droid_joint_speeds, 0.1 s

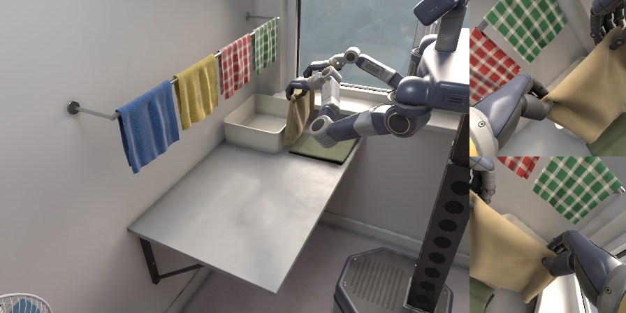R joints 70 52 -60 92 55 -54 -6, 597 -370 1049, 39 6 -92, 91 12 40, 3, tips 17 44 121, 20 63 126, 4 60 125, -12 56 122, -28 57 109. L joints -16 64 -59 68 1 -72 58, 597 -177 1051, 39 -6 -92, -89 23 -39, 2, tips 16 -43 122, 17 -61 126, 4 -59 125, -12 -54 121, -28 -55 109. Torso joints 630. Base. Camera -2 1299 1808, 45 -70 -56, -86 -50 -7

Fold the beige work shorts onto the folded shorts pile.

[0.06, -0.20, -0.08, -0.03, -0.04, 0.22, -0.16, 1.00, 0.000, 0.000, 0.000, 0.000, 0.000, 0.000, 0.000, 0.000, 0.000, 0.000, 0.000, 0.000, 0.000, 0.000, 0.000, -0.04, -0.12, -0.09, -0.08, -0.26, 0.09, 0.23, 1.00, 0.000, 0.000, 0.000, 0.000, 0.000, 0.000, 0.000, 0.000, 0.000, 0.000, 0.000, 0.000, 0.000, 0.000, 0.000, -0.002, 0.000, 0.000, 0.00]
